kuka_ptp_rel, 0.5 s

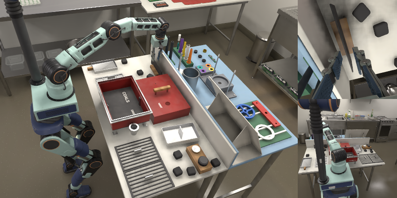R joints -19 64 -13 39 21 76 100, 694 212 914, 0 14 -99, -100 2 0, 30. Torso joints 337. Base. Camera 54 -1099 1940, 30 65 -70, 93 -37 6

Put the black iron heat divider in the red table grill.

PTP_REL {A1 0.17, A2 2.32, A3 0.33, A4 -0.88, A5 0.09, A6 -1.40, A7 -0.56}
